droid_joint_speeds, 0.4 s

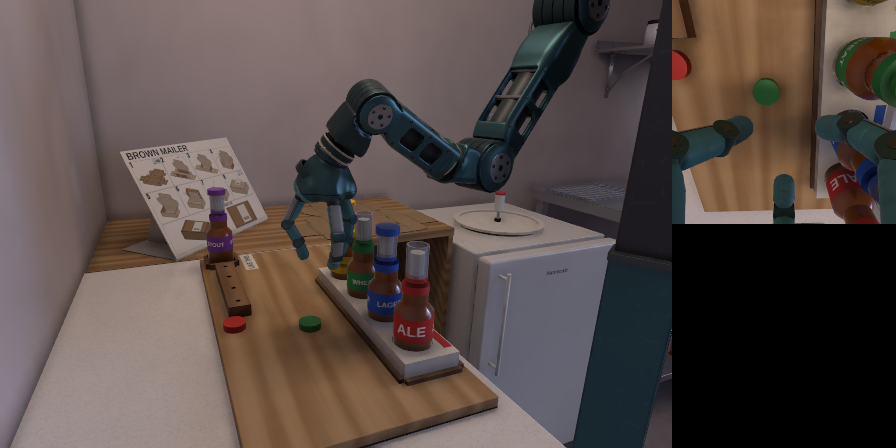R joints -71 30 90 -25 -89 -144, 284 458 1064, -1 1 -100, -88 -48 1, 57, tips 0 -36 152, 32 18 152, -32 19 152. Torso joints 835. Base. Camera -162 963 1314, 62 -73 -28, -77 -64 0

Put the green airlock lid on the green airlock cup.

[0.06, 0.03, -0.83, -0.07, 0.71, 0.32, 0.61, 0.000, 0.000, 0.000, 0.000, 0.000, 0.000, 0.000, 0.000, 0.000, 0.000, 0.000, 0.000, 0.000]
